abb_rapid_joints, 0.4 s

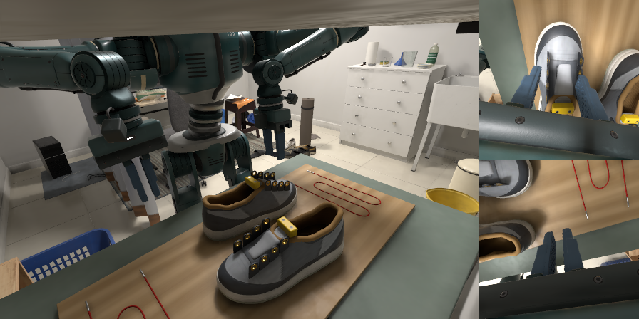R joints 100 72 -102 116 -91 76 -137, 424 -308 207, 15 8 -98, 3 -100 -8, 12. L joints 102 21 -111 119 -97 71 2, 359 40 160, 14 1 -99, 98 -12 14, 48. Torso joints 491. Base. Camera 832 -354 447, -77 46 -45, 53 85 -6
T_ROB_R: MoveAbsJ [100.0,72.3,-102.5,116.4,-91.2,76.3,-137.4], vmax, fine, tool0;
T_ROB_R: g_MoveTo 11.5;
T_ROB_L: MoveAbsJ [101.5,20.8,-111.2,119.4,-97.0,71.3,2.1], vmax, fine, tool0;
T_ROB_L: g_MoveTo 47.5;
Set_torso [491.4];
Set_base [0.0,0.0,0.0];

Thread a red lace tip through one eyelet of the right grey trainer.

T_ROB_R: MoveAbsJ [98.5,70.2,-101.3,120.1,-87.9,74.5,-134.5], vmax, fine, tool0;
T_ROB_L: MoveAbsJ [100.9,29.7,-111.5,122.4,-94.8,71.7,36.4], vmax, fine, tool0;
Set_torso [490.1];
Set_base [-0.2,-0.1,0.0];
